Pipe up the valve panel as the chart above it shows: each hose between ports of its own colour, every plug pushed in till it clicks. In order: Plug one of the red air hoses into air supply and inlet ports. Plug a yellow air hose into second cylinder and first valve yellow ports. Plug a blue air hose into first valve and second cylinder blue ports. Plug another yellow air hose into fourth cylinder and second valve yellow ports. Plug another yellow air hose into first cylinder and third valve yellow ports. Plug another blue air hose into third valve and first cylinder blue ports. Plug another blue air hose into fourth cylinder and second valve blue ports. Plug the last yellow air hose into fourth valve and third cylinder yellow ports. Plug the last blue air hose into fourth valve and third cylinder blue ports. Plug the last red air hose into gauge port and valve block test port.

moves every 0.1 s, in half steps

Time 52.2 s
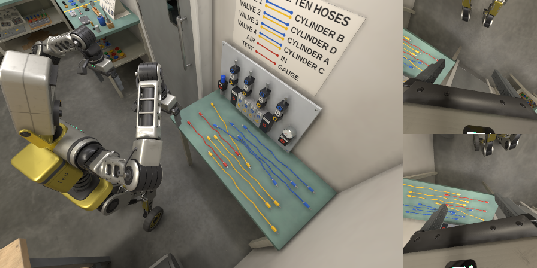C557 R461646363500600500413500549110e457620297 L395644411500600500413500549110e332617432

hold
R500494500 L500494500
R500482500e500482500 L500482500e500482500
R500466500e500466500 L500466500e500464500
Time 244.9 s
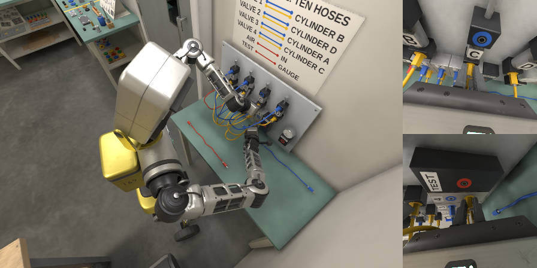C557 R568722410529522593522593471014e541672298 L566692415563562546559500419015e486623435

hold
hold
R500500500500500500500
hold
hold
hold
R500500500
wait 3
R500500500500500500511 L503500500502500499510
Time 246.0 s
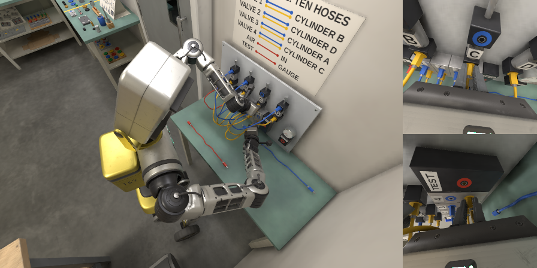C557 R568722410529522593522593471014e541672298 L566692415564562546559500419015e487623435

hold
hold
hold
hold
hold
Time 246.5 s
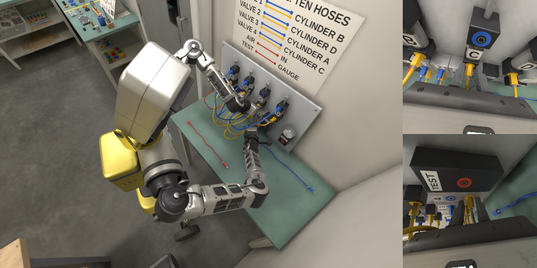C557 R568722410529522593522593471025e541672298 L566692415564561547559500419025e487623435

R491504460 L476482487
R483510421501500502500 L455464475
R489516405 L451450476
R494526406500500500500e503500424 L456444487
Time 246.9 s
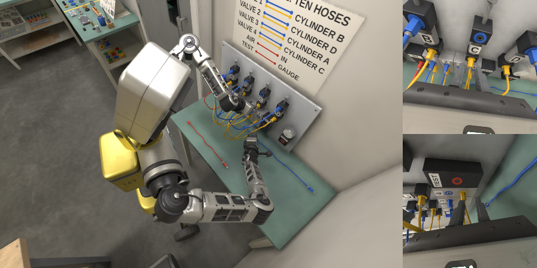C557 R566725394530522593521593471025e543672286 L558683411564561547559500419025e484619436

R494530409e499498430 L463438500498500501500
R487526413497502500500e496498432 L466432504
R477518416493504497500e493494431 L467432506
R469508422489508495500e492484434 L469438505
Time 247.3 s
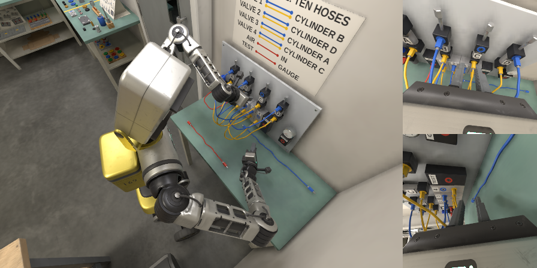C557 R562729374533525591522592467025e542671270 L550669412564562546558500419025e475611440

R468498427484512494500e497472444 L470450502
R468494432478516493500 L470462499
R471490435473518493500 L467474492
R476490436471520494507 L464484484
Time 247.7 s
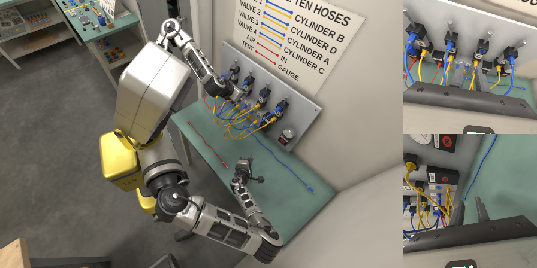C557 R556728359545538581521583449025e542664259 L543661411564562546559500419025e468606442

R483490436471520494500e498472477 L458492476500496500500
R490490438471522494500e495482476 L453496472501494502500
R503492442473522493500e495488479 L447500467501490502500
R515492445474524494500e496492483 L440502464501486502500
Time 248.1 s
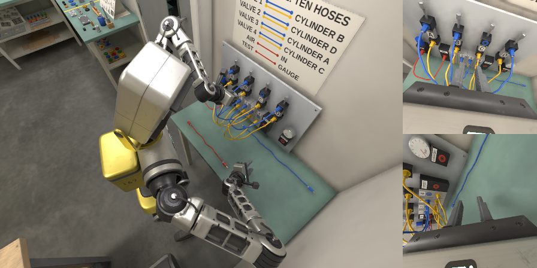C557 R555726345559551562514569429032e541659254 L531660404561562550563500422025e469602439

R533492450474526494500e500490493 L439504460502482503500
R549494455475526493500e506484505 L440508457502480503506
R564494462478526493500 L447516450501478502500e546472427
R576494465478528493500 L457528447501478502500e547468407
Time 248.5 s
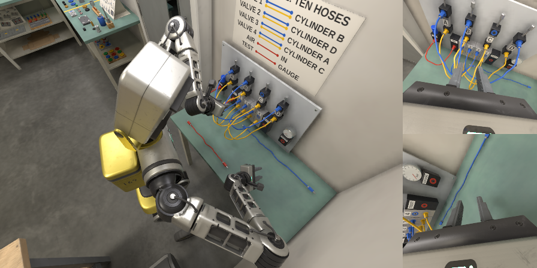C557 R566724336572557539502555416032e542656254 L519663394552562559574502433031e477597427

R587494470478528493500 L473540445501480502500e550478401
R593494475477528495500 L489552444498482501500e552492397
R594496477476528497500 L503562446497484500500e555514404
R593494478476526500500 L514568448499486498500
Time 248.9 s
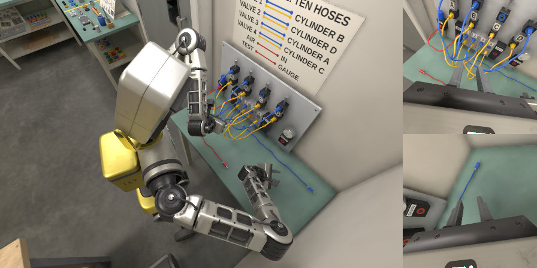C557 R587723330579560512485539409032e545652262 L517675382544562566583502444031e489595405

R588494479475526503500 L521572450497488500500
R586496480476526505500 L525574453497488500500
R584494480477526506500 L529578457499486498500e546574445
R583494478476526507500 L529582462500486500500
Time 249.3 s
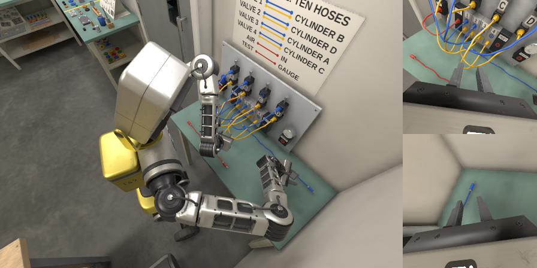C557 R606722325577562485465521409032e548650272 L523692372537562570588501453031e500609390

R584494480476526507500 L531584468499486498500e534586466
R585494481477526506500 L530584473499486498500e529596479
R577496484482522506500 L528578480499488498500e522598489
R565496488486518505500 L524566485499490498500e513586498
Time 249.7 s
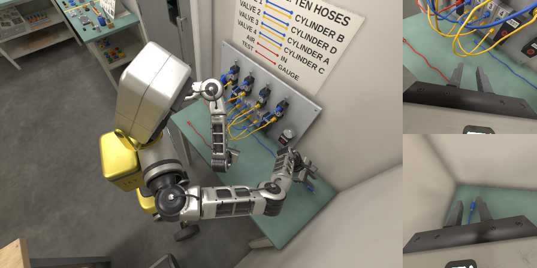C557 R624721322568562462448505415032e548653289 L530710366530562573593500462031e507630384

R547496491490514503500 L519548492500492500500e506560498
R528498495494508502500 L512530496500496500500
R512500496 L506514498
R504500499499500498500 L502504499
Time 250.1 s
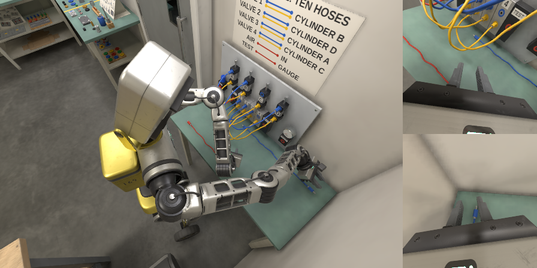C557 R629720320565562456443501418032e546657299 L532715365527562574594500465031e508639382

hold
R500500500
hold
R502500499 L500500500
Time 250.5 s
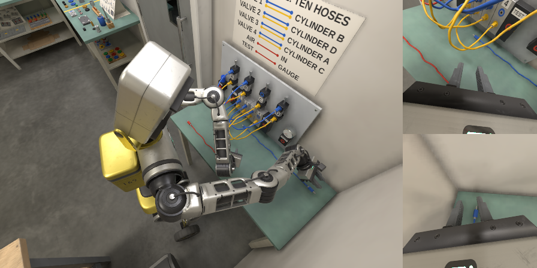C557 R629720321565561456443501418032e546657299 L532716365528562574594500465031e508639382

R500510500e502510503 L500510500e498510501
R500528500e500526503 L500526500e501526502
R500542500e498540504 L500540500e500538500
R500544500e496542505 L500544500e499540498
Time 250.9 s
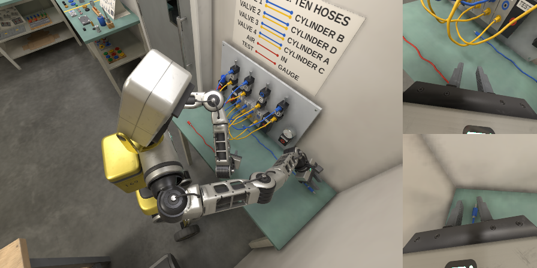C557 R629727321565561456443501418032e545662300 L532722365527562574594500465031e508644382

R500536500e501536504 L500538500e499534498
R500530500e501532502 L500530500e498530501
R500530500e500532500 L500528500e500530503
R500526500e502528499 L500526500e500526503
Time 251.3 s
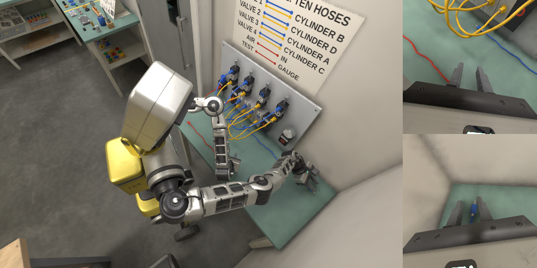C557 R629735321566561456443501418032e545670301 L532729365528562574594500465031e508652382

R500514500e505518494 L500516500e500518503
hold
L500498500
R500500500
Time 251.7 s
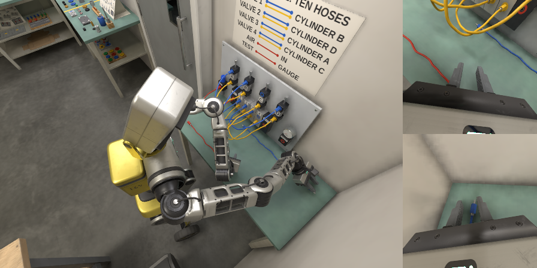C557 R629735321566561456443501418032e546672299 L532730365528562574594500465031e508654383

hold
R500504500
R497516500498500501500
R494530499
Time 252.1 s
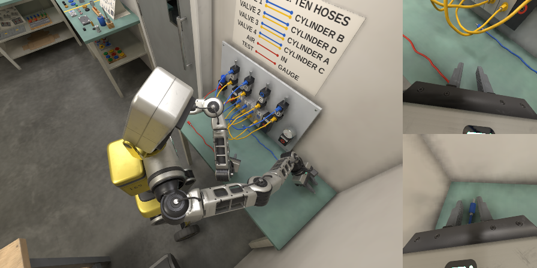C557 R629738320565561455443500418032e545673300 L532730365528562574594500465031e508654382

R497534500500498503500
R499530498
R498520501
R498512501
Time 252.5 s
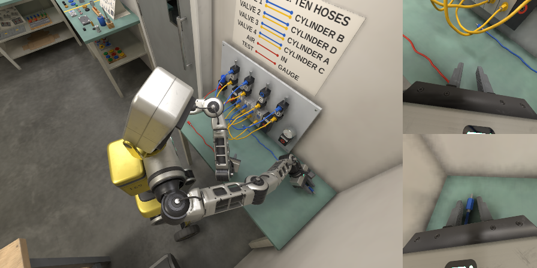C557 R628743320565562456444499417032e543678303 L532730365528562574594500465031e508654382

R500506500
hold
hold
R500500500500500500468
hold
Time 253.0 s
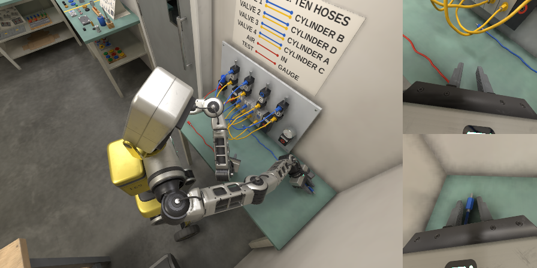C557 R628744320565562456444500417021e543678303 L532730365528562574594500465031e508654382

hold
hold
hold
hold
R493476490500502500500
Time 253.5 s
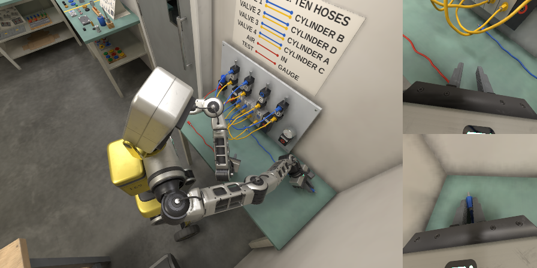C557 R628744320565562456444500417014e543678303 L532730365528562574594500465031e508654382

R483450480500504500500 L501500502500500500503
R468440469500508500500 L503500500
R450448462500514500500e518446433 L504500502
R440452457500518500500e512452437 L504502502
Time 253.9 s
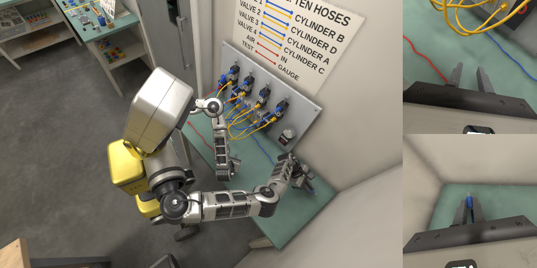C557 R621733315563562453440500420014e548667289 L532731366528562574594500465034e508654383

R430456454498522501500e505458442 L505502504e503508508
R426456452498522501500e501462443 L507500503e504516512
R426458452498522501500e499468447 L507500503e499518513
R426456452500524500500e496472449 L508502504e501508504
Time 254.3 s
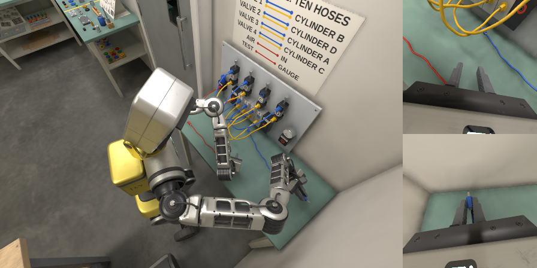C557 R606723304555562444428500430014e549659276 L534731366527562574594500465034e508657385

R426456452500524500500e494476450 L511502505e502500503
R426456452498524501500e491476453 L520504508
R426458452498522501500e489478454 L533506516500500500517
R426456455498522501500e488458462 L549508524
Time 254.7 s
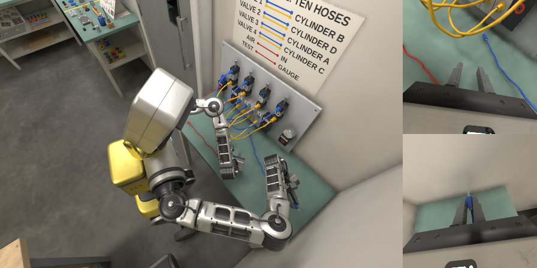C557 R590714294545562435418500443014e547653265 L538732368527562574594500465042e508657386

R425456453500524500500e486446470 L563510529e498524518
R426456452498524501500e483448470 L566512531e498530518
R429458455498522501500e481454470 L565512532500500500504e497530510
R434462459498520501500e480456472 L559508527e497530507
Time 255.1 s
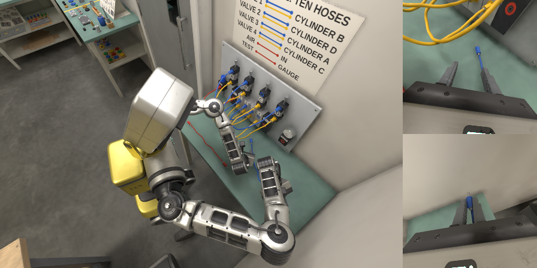C557 R574705284534562429410500457014e543642258 L552734375527562574594500466055e507663388

R440466461498518501500e481464474 L551506523e497528507
R451472469500516500500e483478473 L540506518499500498500
R459478473500514500500e485482479 L529506513
R472484481498510501500e489482488 L520504508
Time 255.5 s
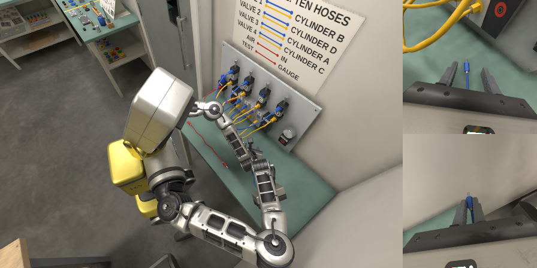C557 R563698277526562426405500468014e539636252 L562735379527562574594500466055e507667388

R482488488498506501500e493488493 L512502506500500500500
R491494494e496494498
L502500499
hold
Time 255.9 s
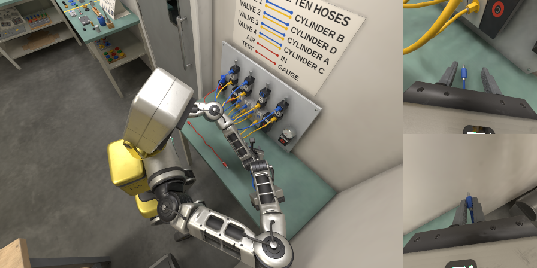C557 R560697276523561425405500470014e538635251 L563736380527562574594500466055e507668388

hold
hold
hold
L492516503500490500473e495522496
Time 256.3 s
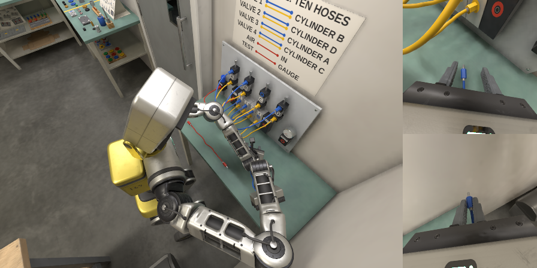C557 R560697276523561425405500470014e538635251 L563736380527562574594500466055e507668388

L486530505500482500500e492542486
L488532504500484500500e491538484
L491526501500490500500
L496520501
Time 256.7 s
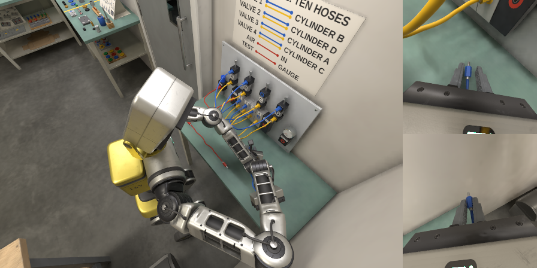C557 R560697276523561425405500470014e538635251 L561742381518562576597500477028e505675385

L500514500
hold
L500502500
hold
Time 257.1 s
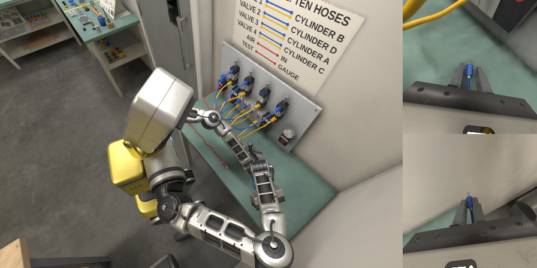C557 R560697276523561425405500470014e538635251 L561744381518562576597500477028e505677384

hold
L500500500500500500472
hold
hold
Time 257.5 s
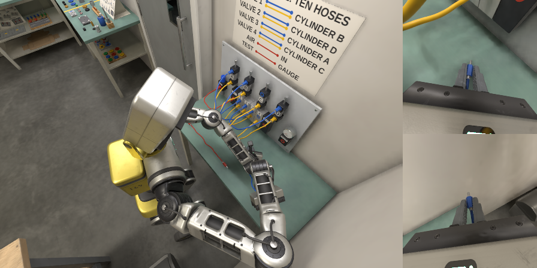C557 R560697276523561425405500470014e538635251 L561744381518562576597500477015e505677384

hold
hold
hold
R500488503 L493476493
R500474507500498497500e493480500 L485454486
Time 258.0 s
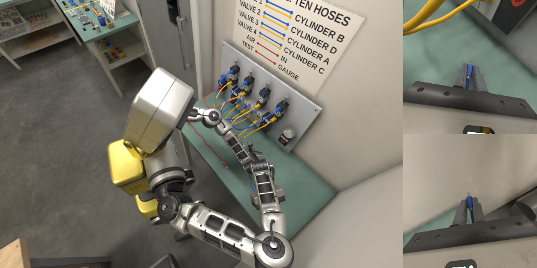C557 R560695276524561425405500470014e538634251 L560740380518562576597500477015e505675385

R503462510503492493500e488470501 L477454482
R506458515504486492500e485470496 L468464476
R510458520505480489500e487474495 L460474472
R511460526505474487500 L456482470
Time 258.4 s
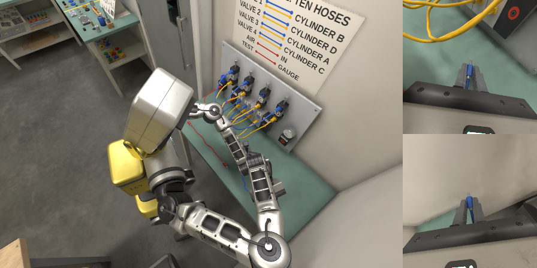C557 R562686280538561431410508458014e535628251 L552733374518562576597500477015e507670388

R516468533507470483500 L455482468
R518478536510470483500 L455482468500500500500
R520488542513470483500 L455478475499504498500
R519496548513468483500 L456474483499508498500e504472512
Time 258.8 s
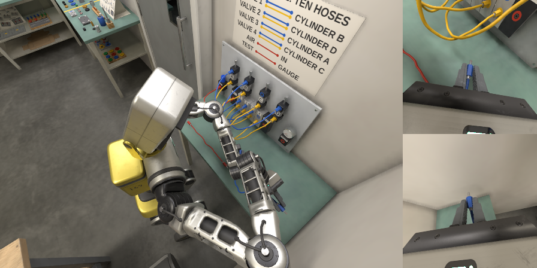C557 R566682289560560447423523440014e533626250 L542728368521562575597499474015e507668389

R518508553511468485500 L455468493499514498500e507446513
R519518558514468485500e507504510 L454462501498518497500e504428519
R517528564515468487500 L455456510496520498500e499414526
R513536570516468488500 L457450516494522499500e493406527
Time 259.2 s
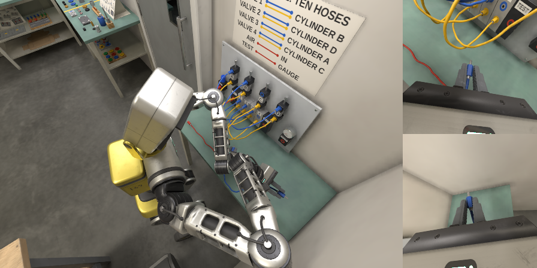C557 R570686302577557470443537427014e535626252 L532719368534563570592496460015e507653393

R510546572517468490500 L461446518496520498500e486406522
R503550574517468490500 L464440518499518498500e480406517
R495554575517468490500 L467438519500516500500e474410511
R487554575519468492500e530558525 L470436517501514502500e468412513
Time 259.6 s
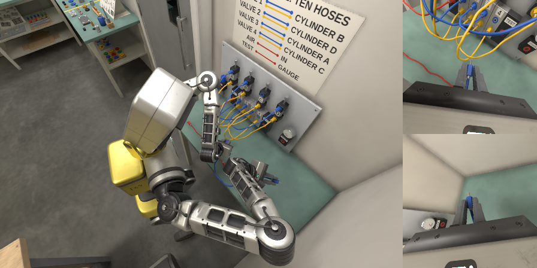C557 R570698319585553497465551421014e541632259 L524706373544564564585494448015e503633397

R483552573520470493500e526572516 L474436516501512502500e463420514
R478548570521470492500e521572512 L478436513501512502500e457420511
R469542566520468493500e515566511 L482436513503510500500e459432515
R462538564520468493500e509566506 L487438512503508500500e463452524
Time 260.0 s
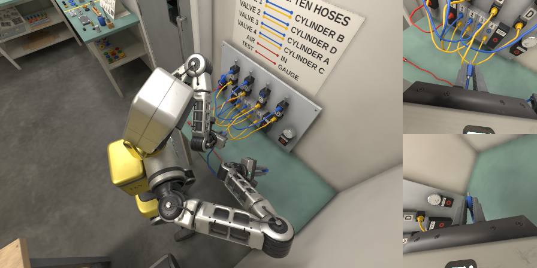C557 R564708334585547524487564424014e546647263 L520692375549563560580495440015e494616400

R460532561521468495500e506562501 L490444514503508500500
R457526557520468498500e499558496 L495446513503510500500
R454520553520468498500e497550492 L499448513503510500500
R453516548520470498500e496546488 L504452517501510502500
